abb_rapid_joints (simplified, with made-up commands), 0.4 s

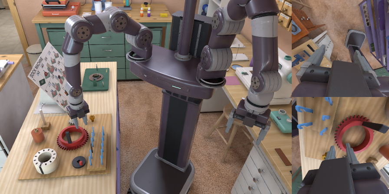R joints 23 51 29 93 -1 7 -89, 387 -328 905, 0 0 -100, 92 -38 0, 36. L joints 43 6 19 122 0 33 -43, 273 389 1154, 0 0 -100, 0 -100 0, 94. Torso joints 877. Base. Camera 924 372 1738, -68 -40 -62, -53 85 3
T_ROB_R: MoveAbsJ [23.0,51.1,29.0,92.9,-1.0,6.7,-89.4], v10, fine, tool0;
T_ROB_R: g_MoveTo 35.9;
T_ROB_L: MoveAbsJ [43.4,6.2,19.1,122.1,0.0,32.7,-43.4], v10, fine, tool0;
T_ROB_L: g_MoveTo 94.0;
Set_torso [877.0];
Set_base [0.0,0.0,0.0];

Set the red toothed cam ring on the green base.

T_ROB_R: MoveAbsJ [22.4,56.6,29.4,88.6,-1.3,5.0,-88.5], v80, fine, tool0;
T_ROB_L: MoveAbsJ [43.3,6.2,19.1,122.0,0.0,32.7,-43.4], v10, fine, tool0;
